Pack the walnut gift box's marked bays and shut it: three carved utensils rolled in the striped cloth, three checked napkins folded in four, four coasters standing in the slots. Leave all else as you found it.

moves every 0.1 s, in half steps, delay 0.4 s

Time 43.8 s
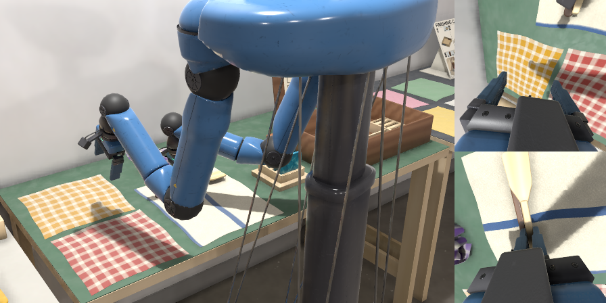C526 R470718645513598517558507419013e539674615 L414684615476590535552543426094e476675547

hold
hold
hold
hold
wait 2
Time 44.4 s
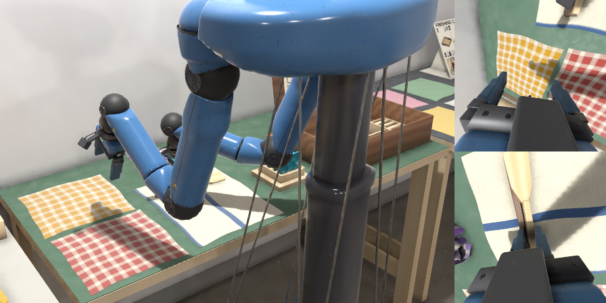C526 R470718645513598517558507419028e539674615 L414684615476590535552543426094e476675547

R500488500503500503500
R501476503507500504500
R503462509510500507500
R506452521512500508500
R519460546510500503500
R533476571506502495503
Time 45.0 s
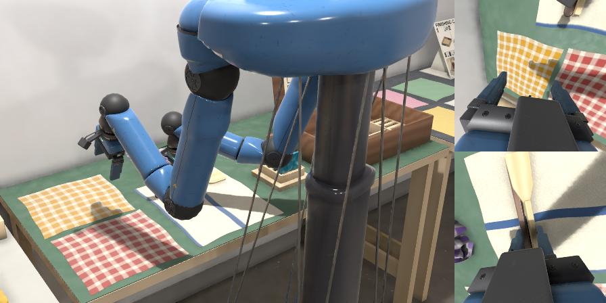C526 R470716645512597519558509419028e539675615 L414684615476590535552543426094e476675547

R539488583502502492500
R540490588500500494504
R542492588500500494500
R544492587502502492500
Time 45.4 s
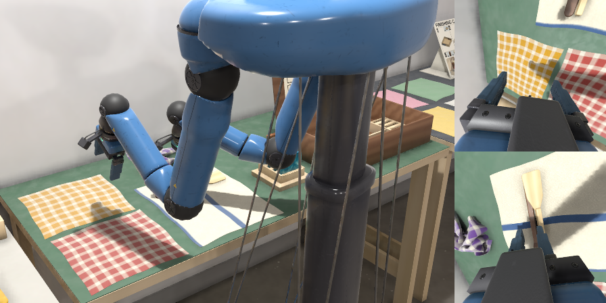C526 R473708653508596526558517420028e541675615 L414684614476590535552543426094e476675547

R544492587502502492500
R542492588502500492503
R542492588502500492500
R542494588502502492500
